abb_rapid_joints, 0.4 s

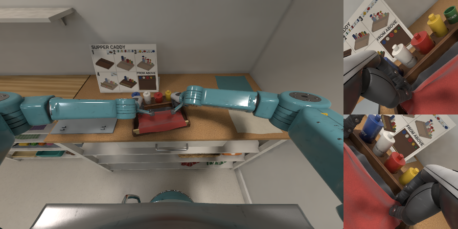R joints 80 23 -94 92 37 -55 62, 559 -19 882, 8 4 -100, 91 40 9, 0, tips 15 33 124, 20 46 124, 4 43 124. L joints 84 39 -103 110 24 -74 97, 538 163 883, 16 2 -99, -98 -14 -16, 0, tips 16 -37 124, 22 -46 124, 6 -43 124. Torso joints 310. Base. Head 0 52. Camera 142 0 1359, 62 0 -79, 0 -100 0
T_ROB_R: MoveAbsJ [79.7,23.0,-93.5,91.9,36.8,-54.8,61.9], vmax, fine, tool0;
T_ROB_R: g_MoveTo 0.0;
T_ROB_R: Set_thumb [15.1,33.0,123.8];
T_ROB_R: Set_index [19.8,45.7,124.0];
T_ROB_R: Set_middle [3.6,43.3,123.6];
T_ROB_L: MoveAbsJ [83.7,39.0,-103.1,110.1,24.1,-73.5,97.1], vmax, fine, tool0;
T_ROB_L: g_MoveTo 0.0;
T_ROB_L: Set_thumb [16.3,-36.7,123.9];
T_ROB_L: Set_index [22.2,-45.7,124.2];
T_ROB_L: Set_middle [5.9,-43.5,123.7];
Set_torso [310.3];
Set_base [0.0,0.0,0.0];
Set_head [0.1,52.0];

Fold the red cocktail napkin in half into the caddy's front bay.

T_ROB_R: MoveAbsJ [78.8,20.0,-93.0,83.5,36.8,-49.9,58.7], vmax, fine, tool0;
T_ROB_R: Set_thumb [16.9,53.1,116.7];
T_ROB_R: Set_index [19.4,33.0,118.1];
T_ROB_R: Set_middle [4.5,39.9,121.6];
T_ROB_L: MoveAbsJ [82.0,36.9,-103.7,104.1,17.1,-70.5,98.6], vmax, fine, tool0;
T_ROB_L: Set_thumb [17.5,-55.4,116.8];
T_ROB_L: Set_index [18.8,-32.9,118.5];
T_ROB_L: Set_middle [5.3,-39.5,121.3];
Set_base [0.1,-0.1,0.0];
Set_head [0.0,52.0];
